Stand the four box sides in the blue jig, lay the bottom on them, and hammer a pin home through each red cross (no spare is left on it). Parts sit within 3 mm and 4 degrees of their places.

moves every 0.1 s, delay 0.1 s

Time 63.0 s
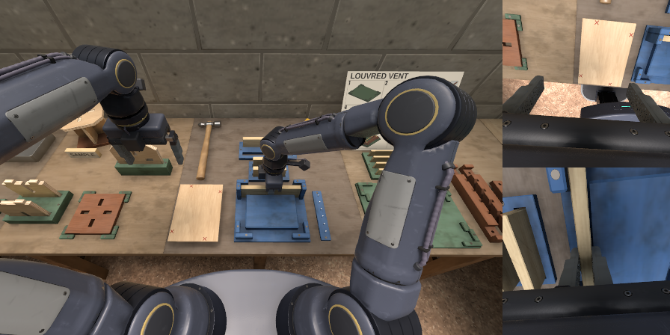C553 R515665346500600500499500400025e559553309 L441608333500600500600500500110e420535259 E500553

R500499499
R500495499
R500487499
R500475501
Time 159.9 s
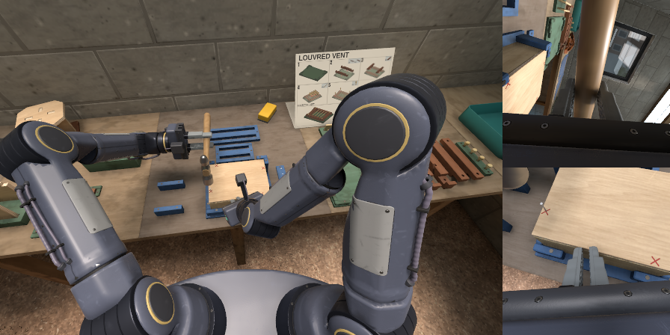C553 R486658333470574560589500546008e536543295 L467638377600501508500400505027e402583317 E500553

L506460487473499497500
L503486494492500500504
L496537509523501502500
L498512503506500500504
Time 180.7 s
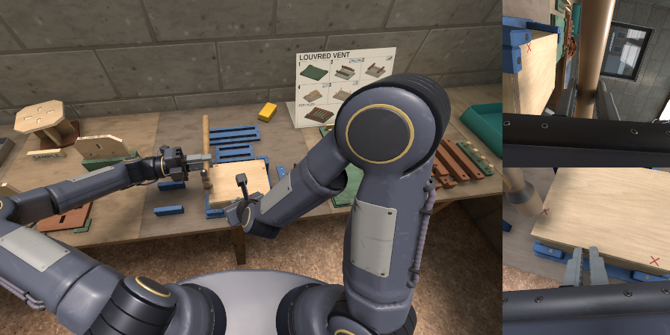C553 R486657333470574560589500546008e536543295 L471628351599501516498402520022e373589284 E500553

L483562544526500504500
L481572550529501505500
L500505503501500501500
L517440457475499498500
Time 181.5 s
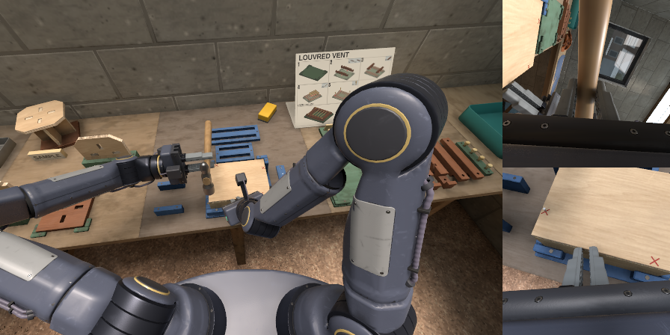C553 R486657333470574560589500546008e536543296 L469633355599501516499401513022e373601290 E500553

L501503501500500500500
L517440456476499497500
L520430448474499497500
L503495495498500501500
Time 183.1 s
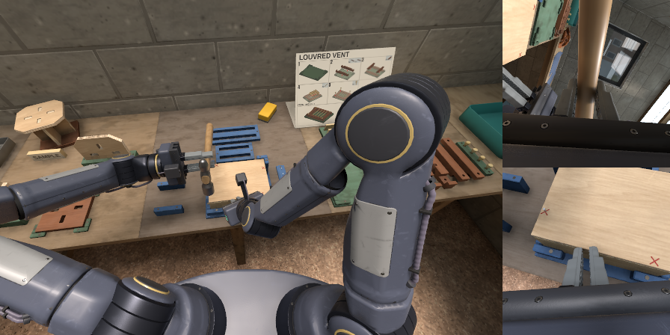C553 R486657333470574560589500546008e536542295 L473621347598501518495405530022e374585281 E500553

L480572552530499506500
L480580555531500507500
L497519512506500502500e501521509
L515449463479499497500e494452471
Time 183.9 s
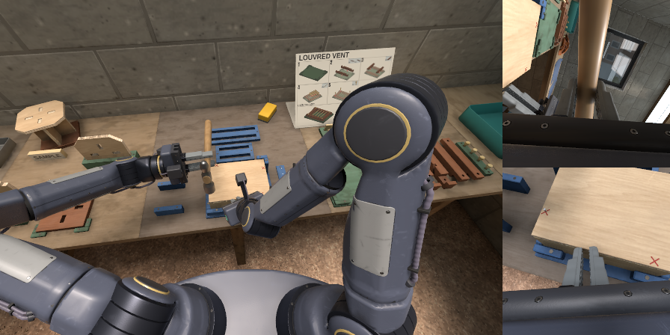C553 R486657333469574560589500546008e536543296 L470631355598501520498401516022e372600289 E500553

L496520513508500501500
L515450463479500498500
L522423443470500496500
L507480484492500500500
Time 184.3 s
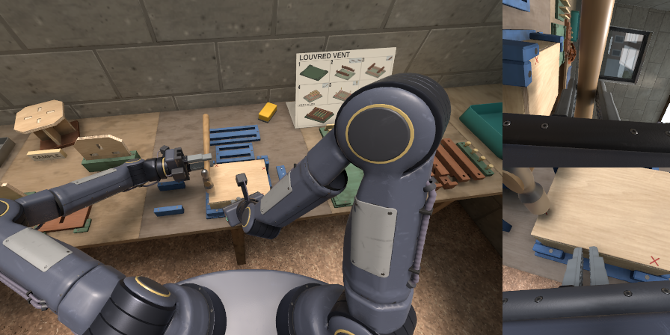C553 R486657333470574560589500546008e536543295 L470631354598500519497401516022e373592284 E500553

L487550536521500504500
L479577555531500506500
L496520512507500501500
L515451463479499498500
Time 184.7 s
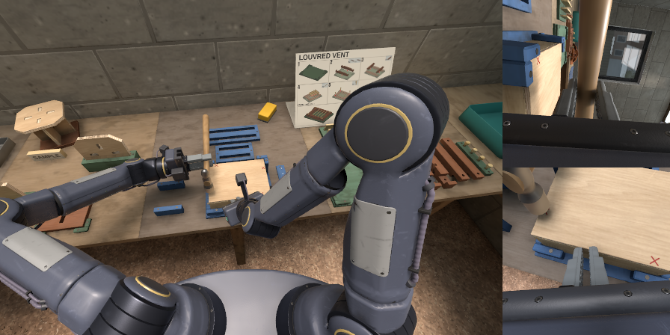C553 R487657332470575559589500546008e537542294 L466646365598498519499400497026e374608292 E500553

L522422443471500496500
L506482485493500500500
L486551536521500505500
L479578555531500506500
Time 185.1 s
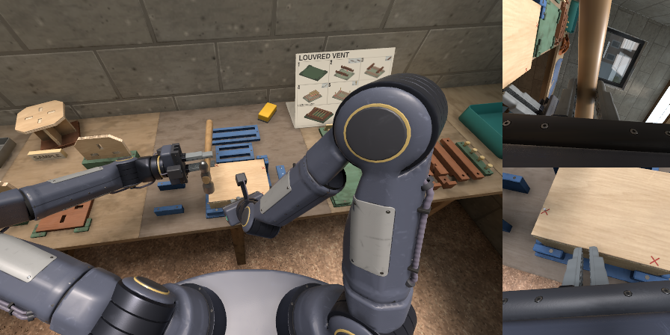C553 R486657333469574560589500546008e536543296 L470631355598501520497401516022e372600289 E500553

L496520513508500501500e501524510
L515449463479499497500e495452473
L522423444471500496500e497425459
L507481484493500500500
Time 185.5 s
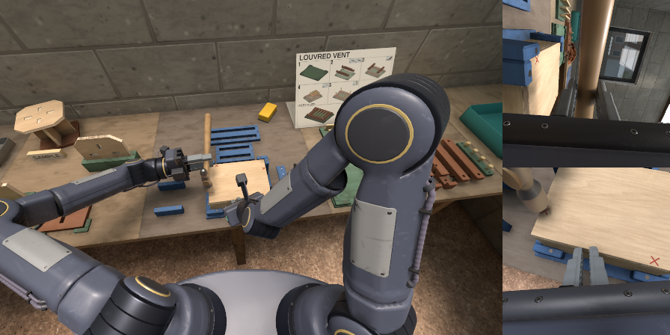C553 R486658333470574560589500546008e536543295 L470631354598499520496401516022e373592283 E500553

L486552537521500504500
L478579556531500506500
L496520513507500502500
L515449463479499497500
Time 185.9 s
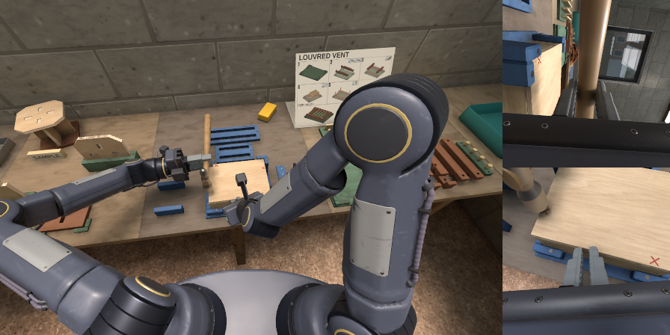C553 R487658332470575559589500546008e537542294 L466646365598499519499400497027e374609292 E500553

L523422443471500495500
L507481484493500500500
L486552537522500505500
L478578556531500506500
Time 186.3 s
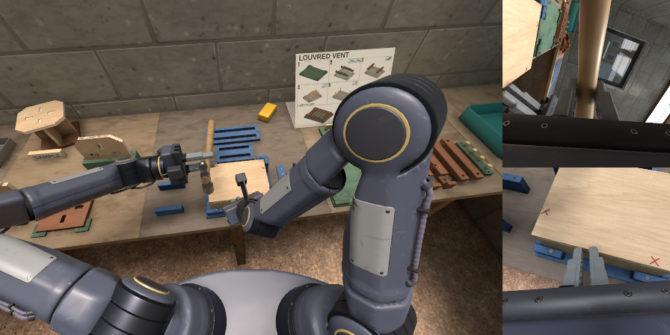C553 R486657334469574560589500546008e536543296 L470632355598501520498401516022e372600289 E500553

L496520513507500501500
L515451464479499497500
L522423443471500495500
L506481484493500499500
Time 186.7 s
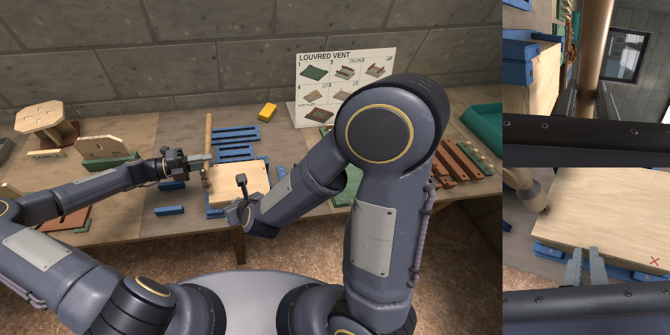C553 R486657333470574560589500546008e536543295 L470632354598500520497401516022e373592284 E500553

L487549536521500504500
L479579557532500506500
L496520513508501502500
L515451463479500498500e496451475
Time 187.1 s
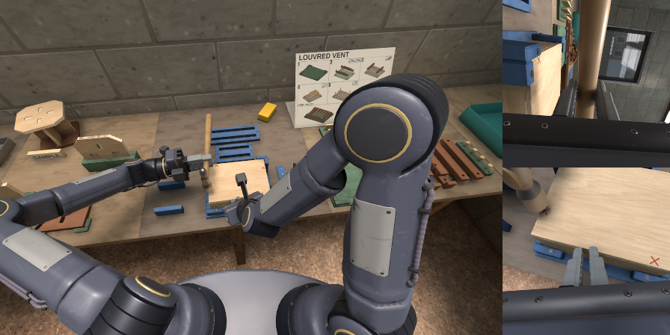C553 R487658332470575559589500546008e537542294 L466646365598498519498400496026e374609292 E500553

L522423444471500496500e497427460
L506482485493499500500
L486551536521500505500
L479578555531501506500
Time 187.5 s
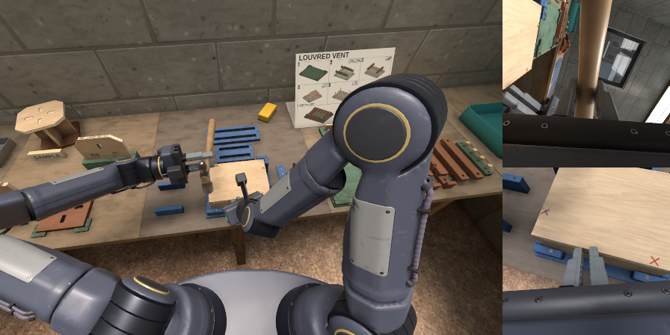C553 R486657334469574560589500546008e536543296 L470632355598501520497401516022e372601289 E500553

L496520513507500501500
L515449463479499497500
L524415439468499495500
L518441457477500496500
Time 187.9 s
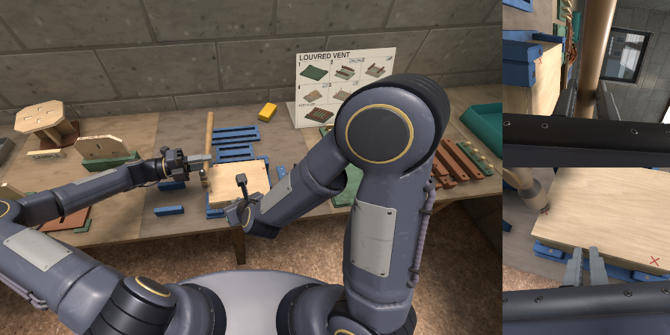C553 R486657333470574560589500546008e536543295 L470631354598500519496401517022e373591283 E500553

L507478484491500498500
hold
hold
R500499497 L504499498498495502500
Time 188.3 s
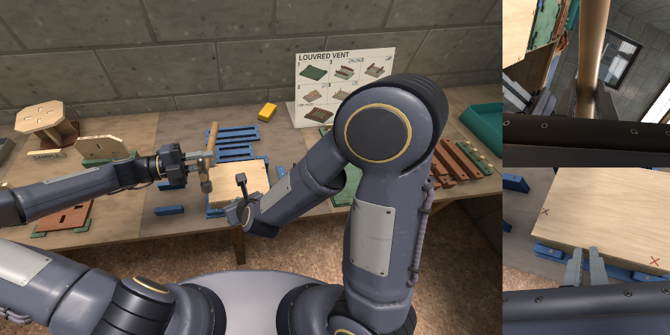C553 R486657333470574560589500546008e536543295 L473622347598500520494405530022e373586280 E500553

R501497494 L505506501499490505500
R501497493 L493539524514493508500
L478576551531499511500
L477576550529501509500
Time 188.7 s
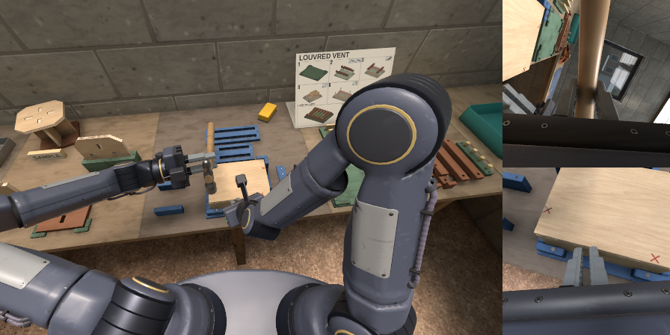C553 R486657331469574560589500546008e536542294 L471633354596505529500401517022e371599286 E500553

L500505502501500501500
L521433454474498494500
L522438454477499494500
L499512504505500503500
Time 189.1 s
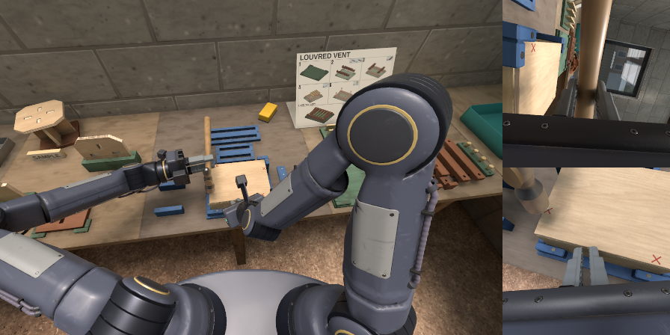C553 R486657331469574560589500546008e537542294 L472629351596505529498403522022e372589280 E500553

L476575553530501509500
L484551535519501506500
L510470479487499496500
L526419443471498493500
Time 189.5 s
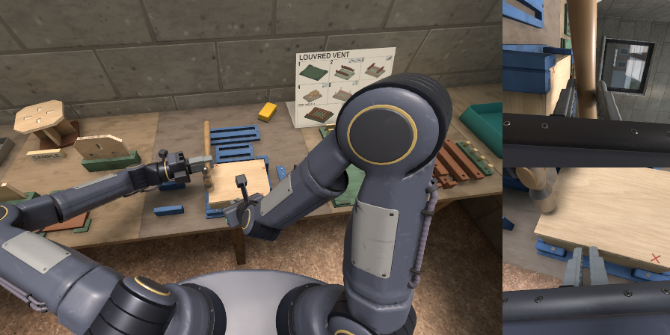C553 R486657331470574559589500546008e537542293 L468644361596504529503400505023e372601285 E500553

L514463471487500497500
L488544528517501506500
L474580556531502509500
L494523515508501502500
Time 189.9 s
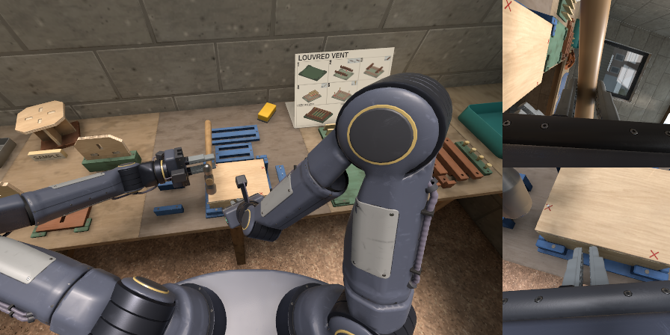C553 R486657331469574560589500546008e536542294 L468641360596505529503400507022e372606289 E500553

L518445461478498495500e499450472
L525428448473498494500
L503497494499500501500
L479567547527501508500
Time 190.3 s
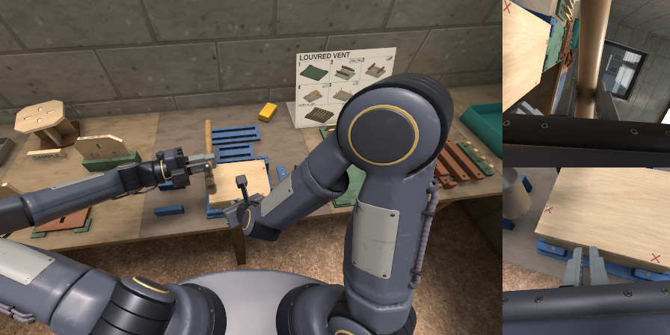C553 R486656331469574560589500546008e536542294 L473627350596506529498403525022e371592282 E500553

L479564544524502507500
L505490492494500498500
L524424448472497493500
L518449462482498496500
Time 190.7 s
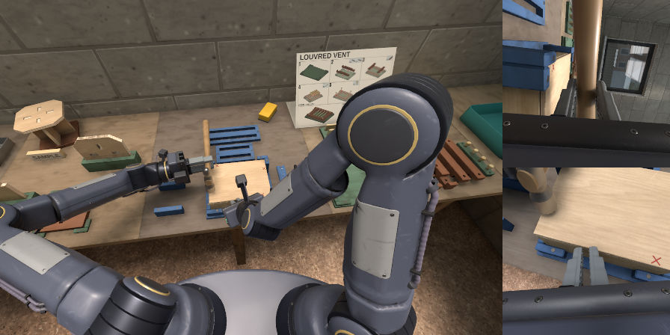C553 R487657331470574559589500546008e537542293 L470636356596504528500401514022e372593280 E500553

L492531518512501505500
L474581558532502509500
L490536524513501504500
L515457470482498495500
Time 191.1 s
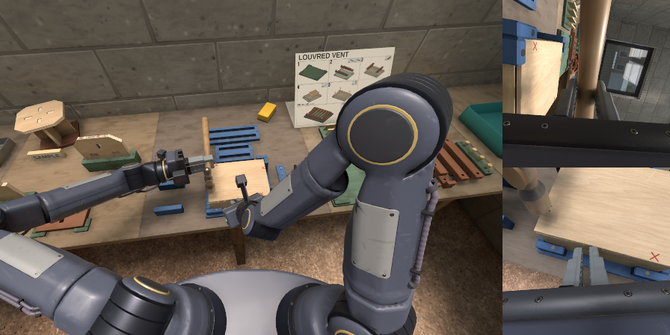C553 R486657331470574560589500546008e537542293 L467646363596503528503400500026e372607288 E500553

L526422443472498493500
R502499497 L508481483494500499500
L483555537522501507500
L476575552528502508500
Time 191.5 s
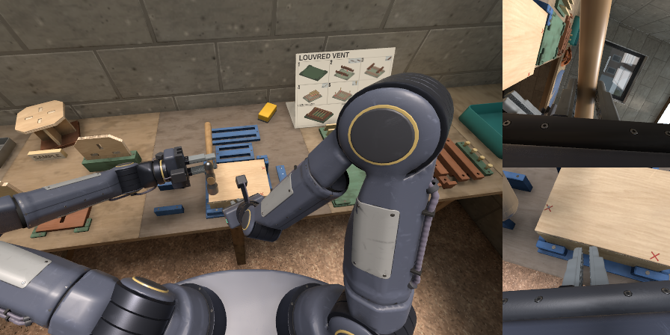C553 R486657332469574560589500546008e536542295 L471633354595505529500401517022e371600286 E500553

L500504502501501500500
L521433454475498494500
L522437454478498495500
L498513506506500503500
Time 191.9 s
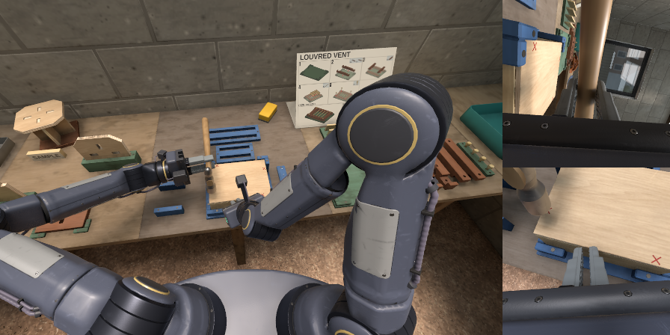C553 R486657331469574560589500546008e537542294 L473629351596505528498403523022e372589280 E500553

L475576554530501509500
L484552535519501505500
L510471479488499496500
L526419443471498493500
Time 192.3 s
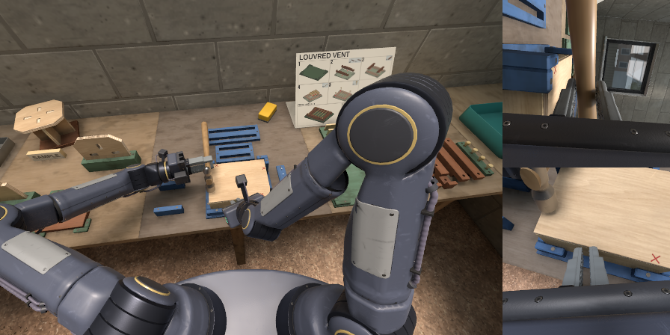C553 R487657331470574559589500546008e537542293 L468644361596504529502400504023e372601285 E500553

L514463472487500497500
L488544528517501506500
L474579556530502509500
L494521514508501502500
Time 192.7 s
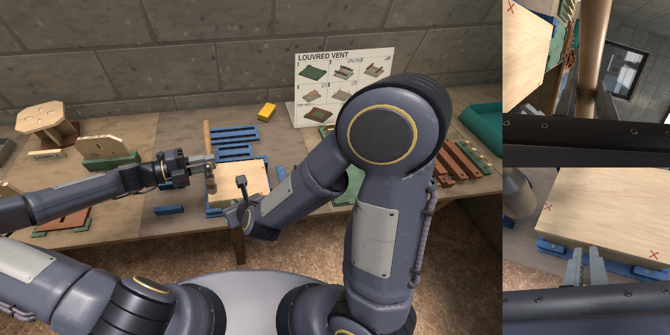C553 R486657331469574560589500546008e536542294 L468641360596505529504400506022e372606289 E500553

L519444461478498494500
L528415440468497492500
L520446459478499495500
L507483487492500498500
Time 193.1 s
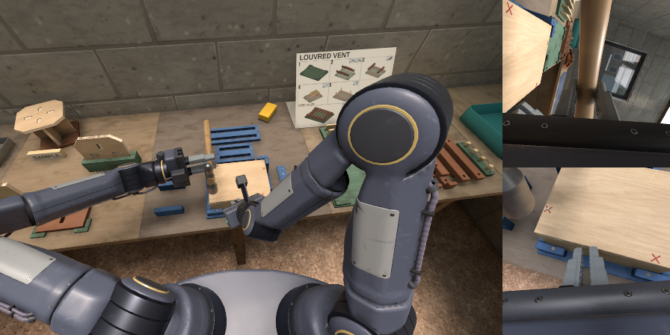C553 R486657331469574560589500546008e536542294 L474624347595506529496405531022e373583277 E500553

hold
hold
hold
hold
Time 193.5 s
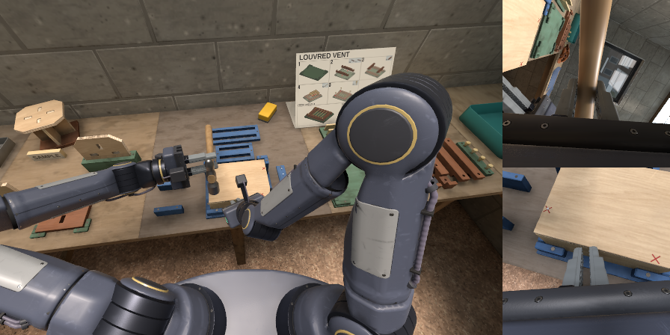C553 R486657331470574560589500546008e537542294 L475623346596505529496406533022e373584277 E500553

R501499498 L501498498
hold
R501499498
hold
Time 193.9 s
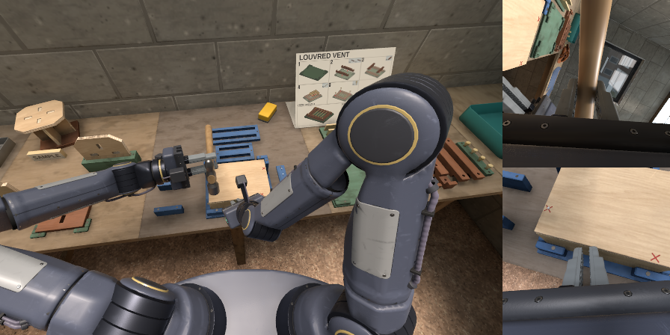C553 R486657331469574560589500546008e537542294 L475622346596505529496406533022e373583276 E500553

hold
L501499499500501499500
L498505503502503499500
L487537526516503504500
L476574551531502508500
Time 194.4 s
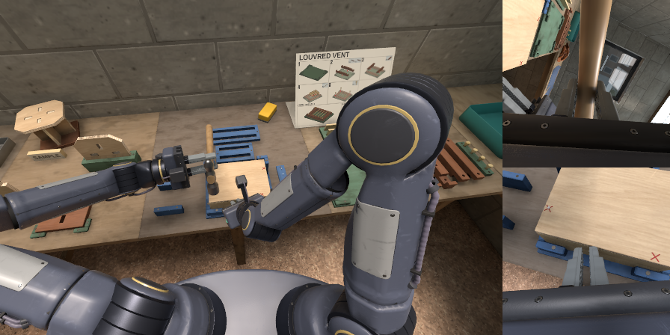C553 R486657331469574560589500546008e536542294 L474625348596504526496404529022e372590281 E500553

R500500500 L476579552530502509500
L498512506503500502500e500514505
L519441459477498496500e498445470
L524428449474498494500
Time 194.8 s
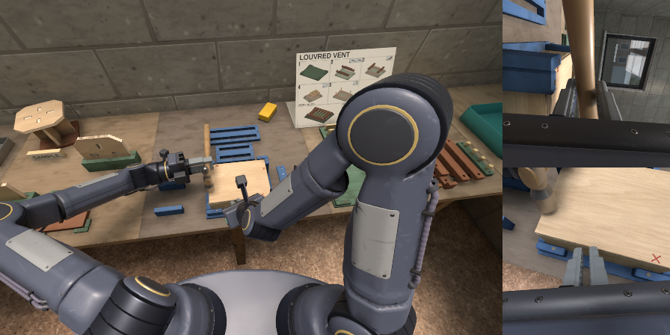C553 R486657330470574560589500546008e537542293 L469641358597503525501400509023e372598283 E500553

L504494493498500501500
L480563544525501507500
L479567546525501507500
L502497497498499500500
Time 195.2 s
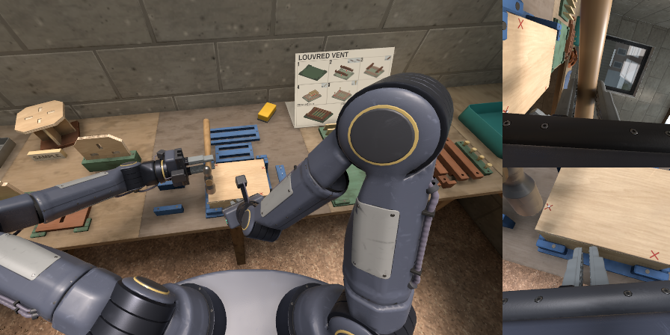C553 R486657331469574560589500546008e537542293 L467644361597504526503400502023e372608289 E500553

L522431452474498495500
L521438455478499495500
L498513506505500502500
L476574553530501508500
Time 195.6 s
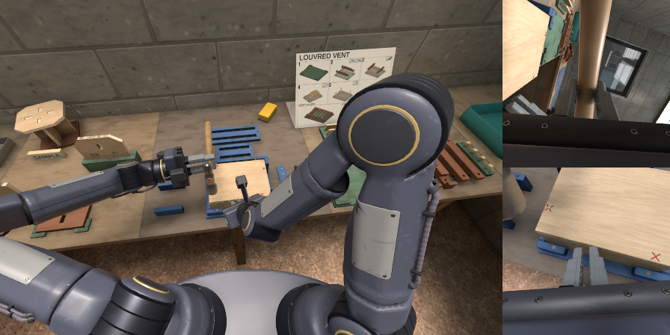C553 R486656331469574560589500546008e536542294 L472628350597505525498403524022e371594283 E500553

L482557539522501506500
L508479485490499498500
L525423445471497494500
L517452464483499496500
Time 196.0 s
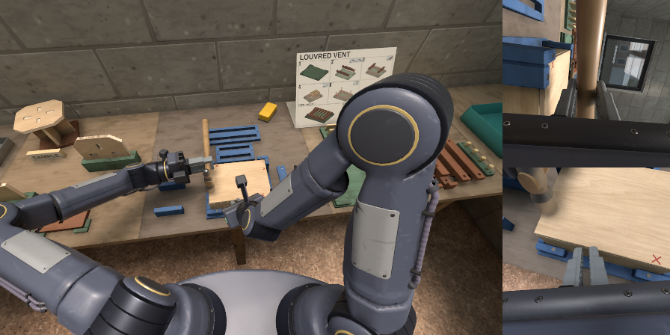C553 R487657330470574560589500546008e537542293 L470636355597504526500401515022e372593281 E500553

L492529517512501504500
L473580558532502508500
L487542529516501504500
L513465475485499496500
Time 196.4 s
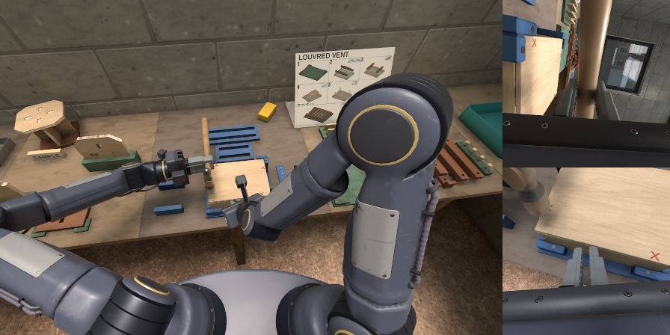C553 R486657331470574560589500546008e537542293 L467646363597503525503400500026e373607289 E500553

L527420442470498494500
L513465473487499498500
L488541527517500505500
L474581558532502508500
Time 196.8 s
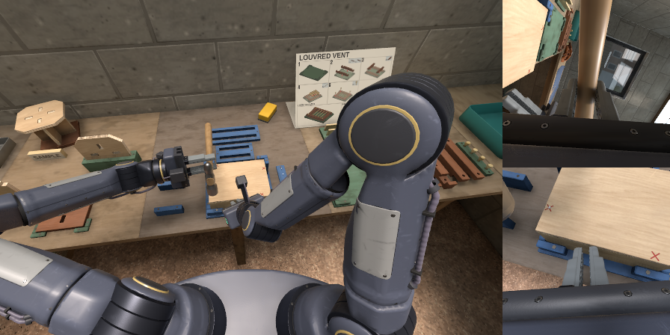C553 R486656331469574560589500546008e536542295 L471631352596505526499402521022e371597286 E500553

L492528519511501503500
L516453467480499496500
L528416439469498493500e501422457
L521442456476499494500e505449470
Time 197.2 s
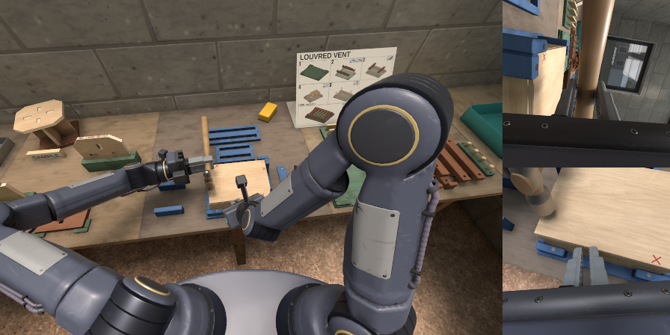C553 R486657330469574560589500546008e537542293 L471632353596504526499402519022e372590280 E500553

L508478483e503481488
hold
hold
hold
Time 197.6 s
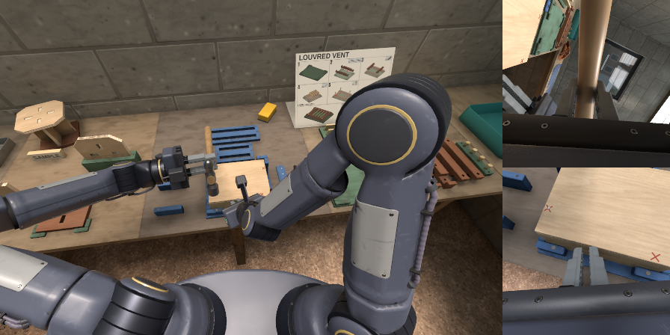C553 R486657331470574560589500546008e536542294 L474623346596505526496406533022e373585277 E500553

hold
R501490499500500500536 L502501503502500500500
R501479499 L503504509504501501500
R501464500 L504509517508501502500
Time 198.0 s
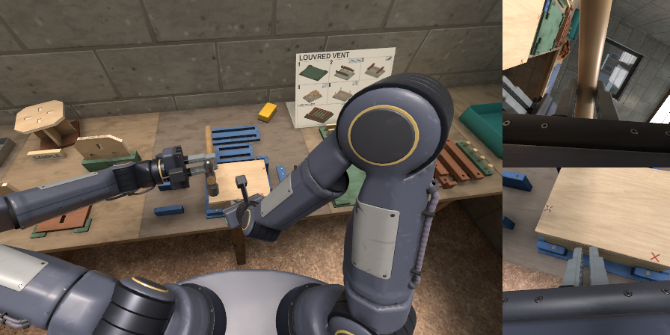C553 R486654331470574560589500546008e539539289 L475624347596504526496405531022e373587279 E500553

R500455501500499499500 L504512523511501503500
R497460504498496499500e519485457 L504513523511501503500
R494470507496493498500e515493475 L504511521510501503500
R493478510496492497500e517499496 L503511519509501503500
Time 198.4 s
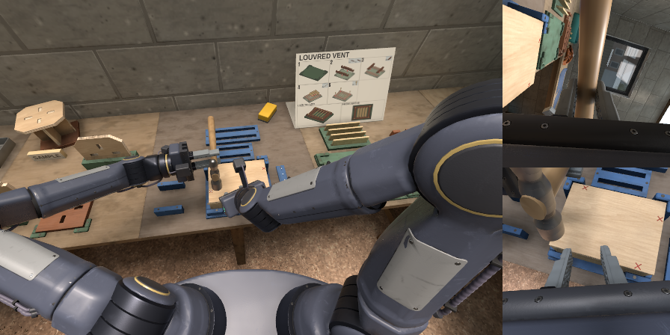C553 R485638332468576557587500549044e547533273 L476629356597504524500401516022e374595288 E500553

R492481512495491496500e522504513 L503514516508501502500
R491482513494489496500e525508523 L503518512506500501500
R492483512494488496500e523510526 L503520509504500501500
R493486509495490496500e516509522 L501518504502500501500
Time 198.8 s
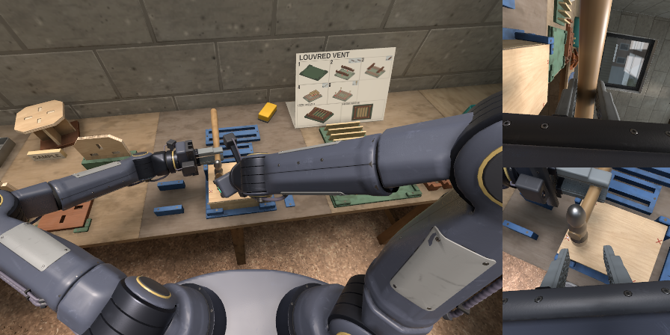C553 R481630338465582546580499561044e557535280 L477636363597504524503400505022e375603294 E500553

R495490506496493497500e509507515 L501513500
R497494502498496499500 L500506499
L501501499
hold
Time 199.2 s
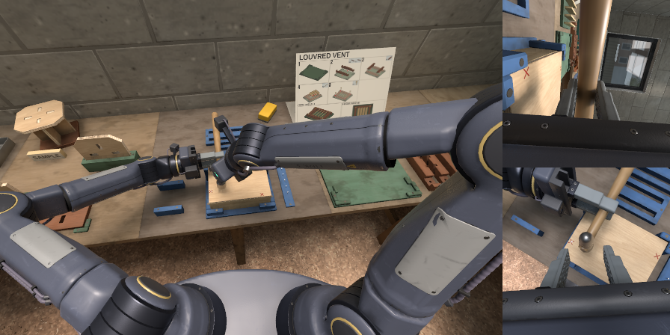C553 R479626340464585539574500567044e560537284 L477641364597504524504400503022e375605294 E500553

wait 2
R501500499
R501500500
R501501500
R501500500 L500498500
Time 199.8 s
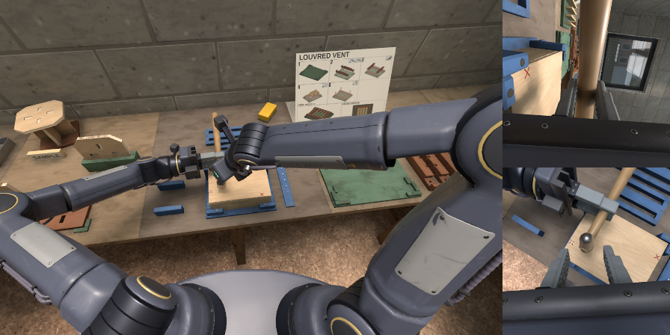C553 R479627341464585539574500567044e559537284 L477641364597505524504400503022e375605295 E500553

hold
L501498499
hold
R500503501 L502500499500501499500
R497509504 L502503499
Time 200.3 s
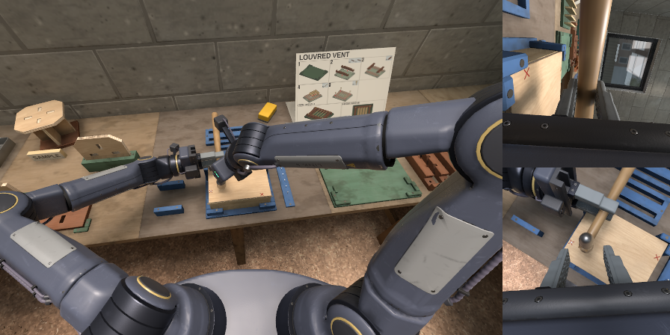C553 R479627341464585539574500567044e559537285 L477641364597504524503400503022e375606295 E500553

R494516507 L502505499501501498500
R491521508 L502505499501502497500
R491521508 L502503499
R492517507500500500500 L501500499
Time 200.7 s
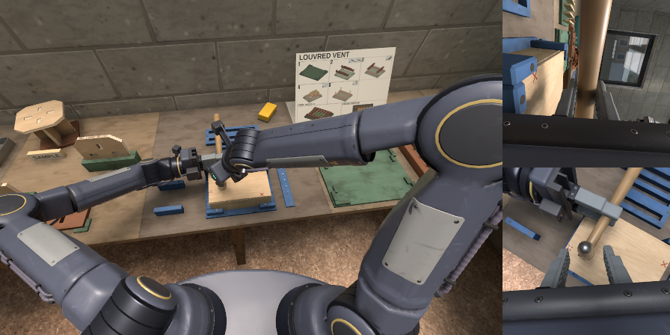C553 R476635345464585539574500567044e553540291 L478644364598501521501400502022e376610296 E500553

R496510504
R499504501
hold
R501499499500500500460
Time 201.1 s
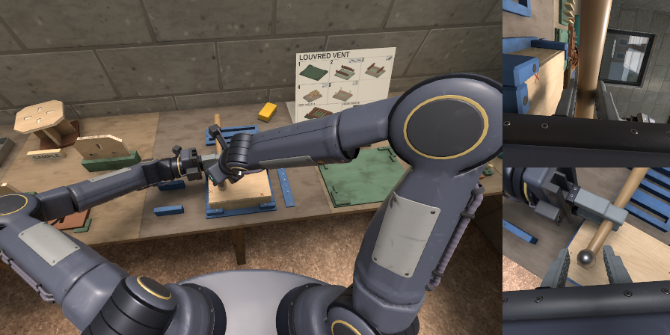C553 R474638346464585539574500567044e550541293 L477644364598501521501400502022e376610296 E500553

R501499499500500500460
R501499499500500500460 L501499499
hold
R501499499500500500469
hold
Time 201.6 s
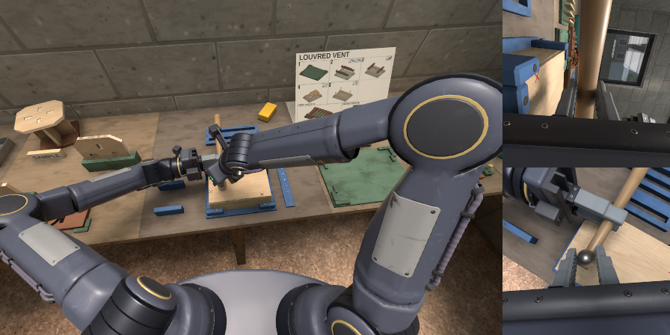C553 R474638346465585539574500567022e550541293 L477644364598501521501400502022e376610296 E500553

hold
hold
hold
hold
L501499499500500500514
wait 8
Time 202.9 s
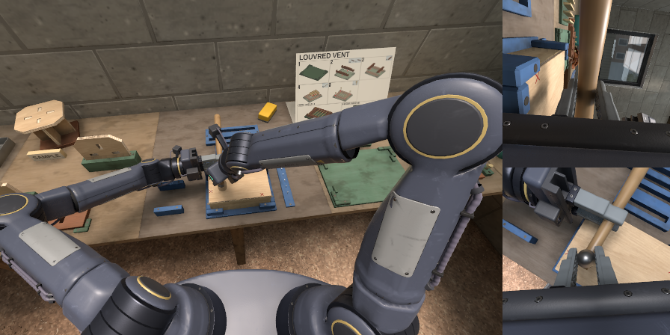C553 R474638346465585539574500567022e550541294 L477644364598501521501400502029e376610296 E500553

hold
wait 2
L501499500
L500499506501501500500
L500499513501502500500
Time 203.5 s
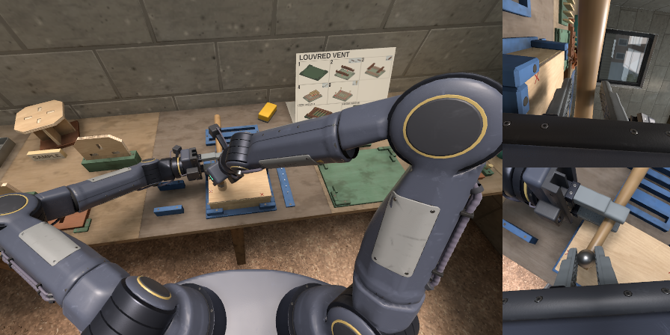C553 R474638346465585539574500567022e550541294 L477644365598501521500400502036e376610297 E500553

L499499520501503500500
L499499525501503500500
L498498527501504500500
L498498526501504500500
